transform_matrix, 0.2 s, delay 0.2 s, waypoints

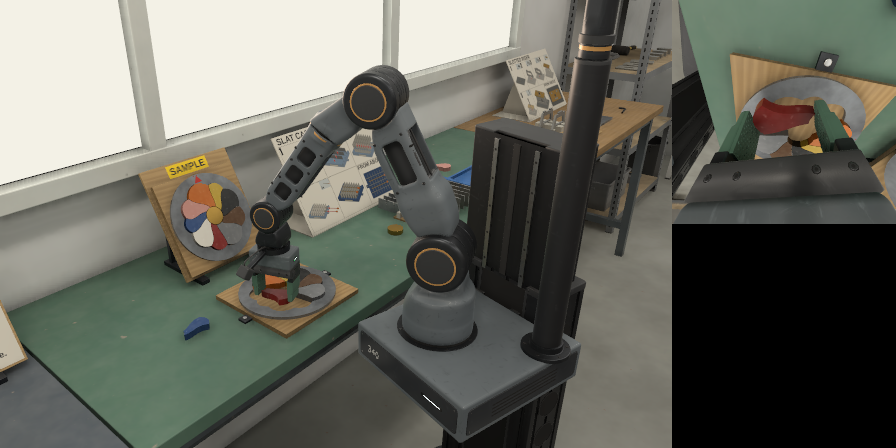R 263 -296 72, 1 -1 -100, 60 -80 1, 69. Base. Camera 753 708 755, -49 -76 -43, -84 55 -2
matrix: 0.803 0.597 0.006 0.263 0.597 -0.803 -0.010 -0.296 -0.001 0.011 -1.000 0.072; gripper: 0.069
base: 0.000 0.000 0.000

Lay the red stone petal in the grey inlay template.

matrix: 0.973 0.233 0.000 0.208 0.233 -0.973 -0.003 -0.307 0.000 0.003 -1.000 0.060; gripper: 0.051
